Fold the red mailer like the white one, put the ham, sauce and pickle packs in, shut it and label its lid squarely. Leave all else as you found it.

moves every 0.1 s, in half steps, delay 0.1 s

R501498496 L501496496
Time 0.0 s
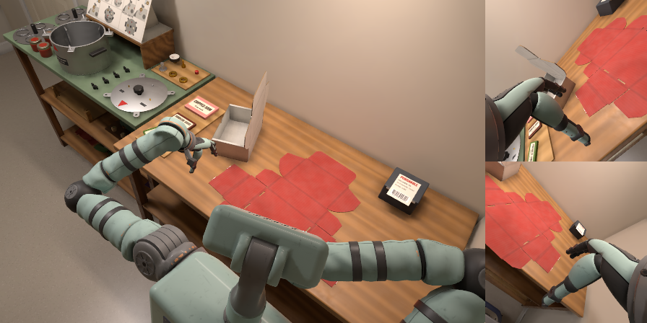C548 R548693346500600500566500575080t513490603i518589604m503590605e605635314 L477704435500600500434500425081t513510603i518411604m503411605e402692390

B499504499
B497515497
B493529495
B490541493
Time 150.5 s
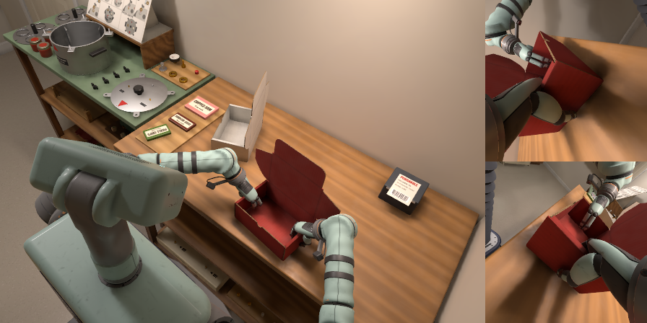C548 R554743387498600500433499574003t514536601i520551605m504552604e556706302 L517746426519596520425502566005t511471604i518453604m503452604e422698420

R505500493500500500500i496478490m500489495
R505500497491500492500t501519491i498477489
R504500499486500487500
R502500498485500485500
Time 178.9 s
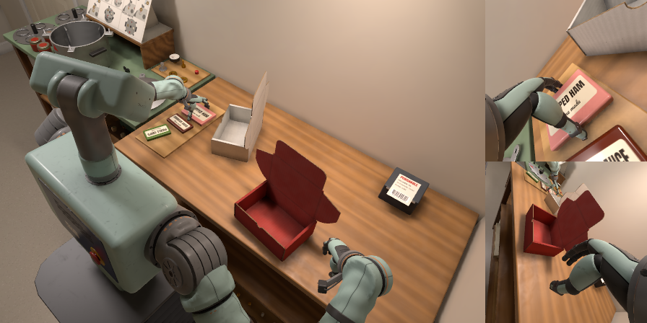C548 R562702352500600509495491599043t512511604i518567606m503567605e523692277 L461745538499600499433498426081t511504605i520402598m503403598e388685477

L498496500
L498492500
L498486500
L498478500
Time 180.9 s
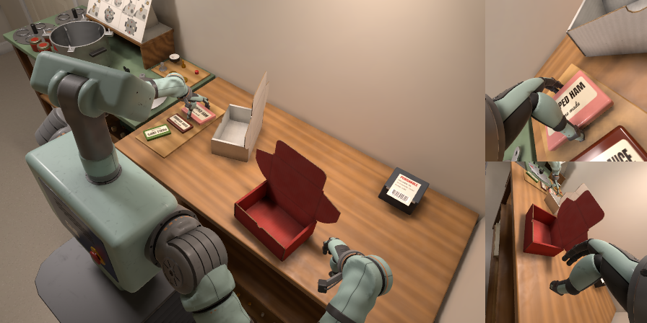C548 R562702352500600509495491599043t512511604i518567606m503567605e523692277 L461744538496600496431494428081t507503604i520403599m504404599e390685478

hold
hold
hold
Lt508497500i498504503m500505504
Lt507496500i498505503
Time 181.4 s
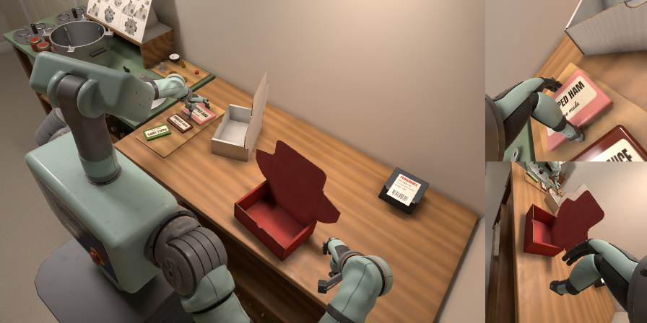C548 R562702352500600509495491599043t512511604i518567606m503567605e523693277 L461745538496600496431494428081t507503604i520403599m504404599e390685478

Lt504496500
Lt496494500i500505502
Lt491493500m500504501
Lt489493499i501504502
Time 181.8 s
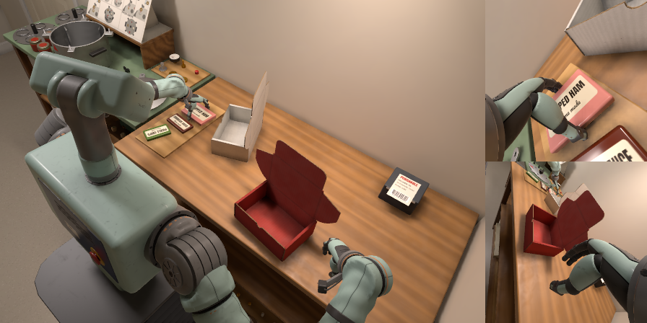C548 R562702352500600509495491599043t512511604i518567606m503567605e523692277 L461745538496600497431495428081t511504604i519404600m504404601e390685478

Lt491492499
hold
hold
Lt506501501i501493496m500491497
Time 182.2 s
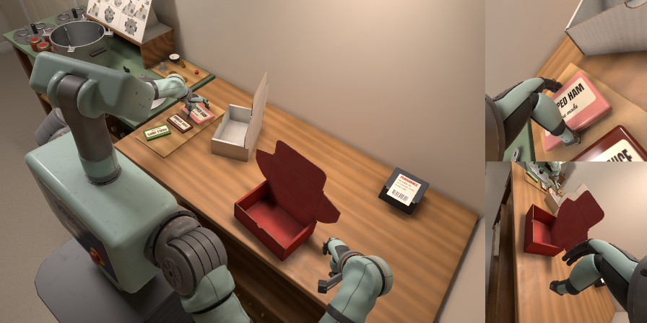C548 R562702352500600509495491599043t512511604i518567606m503567605e523692277 L461745538496600496431495428081t500503602i520404600m504404601e390685478

Lt510502501i501492495m500489496
Li501491495m500489496
L498498500498500500500t504501501i500495498m500493498
Lt498500500i499501501m500499501
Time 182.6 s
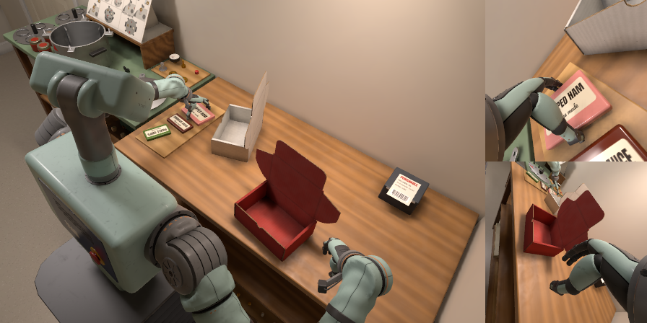C548 R562702352500600509495491599043t512511604i518567606m503567605e523693277 L461745538496600496431494428081t508505603i520397596m504394597e390685478

L498496498t495499500i499504503m500502504
hold
Li499503502
Li500501501m500502503
